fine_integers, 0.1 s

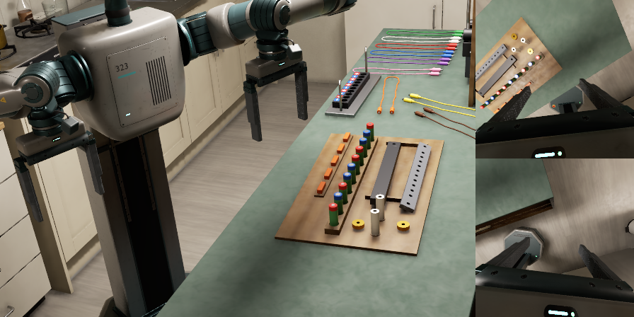R 457 -394 267, 0 0 -100, 0 -100 0, 128. L 576 87 296, 0 0 -100, 0 -100 0, 128. Base. Camera 1668 -799 960, -73 50 -47, 61 78 -11
45655,-39391,26721,-31396,5,33,12800,57604,8735,29578,-31398,3,30,12800,0,0,0

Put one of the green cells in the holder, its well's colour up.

45656,-39411,26706,-31387,6,43,12800,57081,10231,29292,-31371,-955,48,12000,-7,-5,-6
